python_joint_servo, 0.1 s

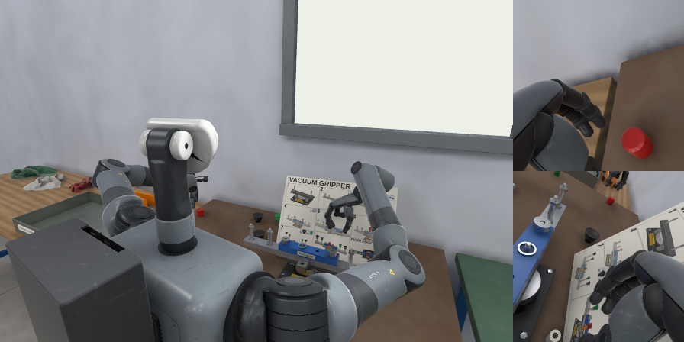R joints 70 35 -35 66 94 -91 -42, 655 -85 152, -10 1 -99, 10 99 0, 34, tips 17 21 124, 26 72 124, 6 72 125, -13 40 67. L joints 79 94 -101 86 69 -46 69, 603 615 84, 1 2 -100, -71 -70 -2, 52, tips 17 -12 123, 27 -81 125, 6 -81 125, -13 -41 67. Torso joints 589. Base. Camera -212 -370 648, 76 56 -31, 59 -81 -1
right.servo_j([1.214, 0.610, -0.603, 1.160, 1.646, -1.585, -0.732])
right.gripper.move(0.034)
right.move_thumb(0.017, 0.021, 0.124)
right.move_index(0.026, 0.072, 0.124)
right.move_middle(0.006, 0.072, 0.125)
right.move_ring(-0.013, 0.040, 0.067)
left.servo_j([1.381, 1.647, -1.756, 1.503, 1.198, -0.806, 1.206])
left.gripper.move(0.052)
left.move_thumb(0.017, -0.012, 0.123)
left.move_index(0.027, -0.081, 0.125)
left.move_middle(0.006, -0.081, 0.125)
left.move_ring(-0.013, -0.041, 0.067)
torso.move(0.589)
base.move(0.000, 0.000, 0.000)

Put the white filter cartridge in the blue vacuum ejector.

right.servo_j([1.229, 0.571, -0.614, 1.099, 1.655, -1.622, -0.912])
left.move_index(0.026, -0.081, 0.124)
left.move_middle(0.006, -0.081, 0.124)
